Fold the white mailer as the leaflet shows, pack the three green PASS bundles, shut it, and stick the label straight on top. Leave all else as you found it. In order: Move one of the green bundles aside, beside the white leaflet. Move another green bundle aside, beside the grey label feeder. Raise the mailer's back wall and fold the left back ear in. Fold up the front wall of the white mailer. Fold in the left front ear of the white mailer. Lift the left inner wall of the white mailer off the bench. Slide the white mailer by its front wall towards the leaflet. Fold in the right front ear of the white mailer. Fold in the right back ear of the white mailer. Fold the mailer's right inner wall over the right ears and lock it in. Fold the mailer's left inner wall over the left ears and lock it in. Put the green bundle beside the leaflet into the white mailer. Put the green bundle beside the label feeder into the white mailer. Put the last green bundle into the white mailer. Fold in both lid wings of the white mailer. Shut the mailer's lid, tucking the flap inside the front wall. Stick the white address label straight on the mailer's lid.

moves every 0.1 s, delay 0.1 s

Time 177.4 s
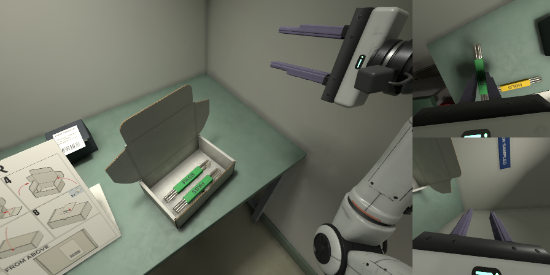C550 R537548350448526581511407536052e562599268 L334624314484599498592516535025e364535246 E502550

L540465509495520504500
L540465509495521504500
L540465509495521505500
L540465510495520505500
L540465510495520505500
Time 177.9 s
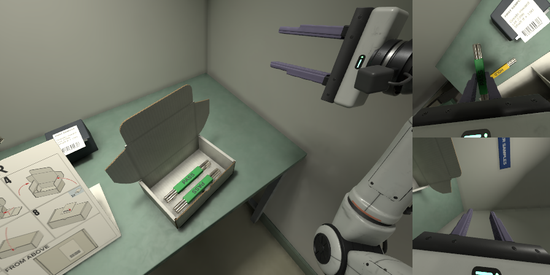C550 R537548350448526581511407536052e562599268 L356604319472596498596528495025e364533246 E502550

L540466509495521504500e507486520
L541466509496520503500
L543467508498520502500
L544469505500519500500
L545471503502519498500
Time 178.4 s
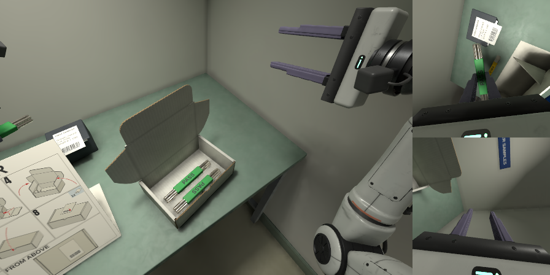C550 R537548350448526581511407536052e561599268 L379586324465594504584533457025e367527255 E502550

L547472502503519496500
L549473500505518494500
L550474498506517491500e501490498
L551476496506517490500
L552479494505515489500
